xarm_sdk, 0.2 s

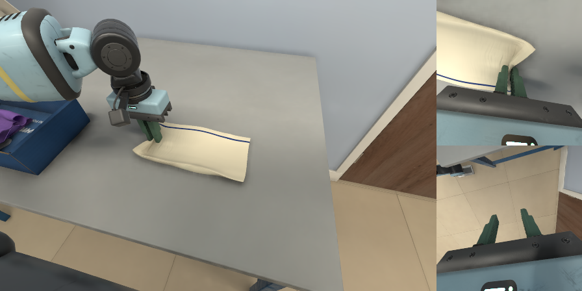R 466 -289 152, 1 0 -100, 100 0 1, 46. L 515 247 14, 0 -5 -100, -1 100 -5, 8. Base. Head 14 50. Camera 234 19 370, 62 16 -77, 24 -97 0
right.set_servo_cartesian([465.8, -288.6, 151.5, 179.5, 0.0, 89.8])
right.set_gripper_position(352)
left.set_servo_cartesian([514.7, 247.2, 14.3, -176.9, 0.2, -179.7])
left.set_gripper_position(60)
base.move(0.0, 0.0, 0.0)
head.move(14.0, 50.0)

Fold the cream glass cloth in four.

right.set_servo_cartesian([465.8, -288.7, 151.6, 179.5, 0.0, 89.8])
left.set_servo_cartesian([513.9, 245.0, 21.1, -176.9, 0.1, -179.7])
base.move(0.0, -0.1, 0.0)
head.move(14.1, 50.0)
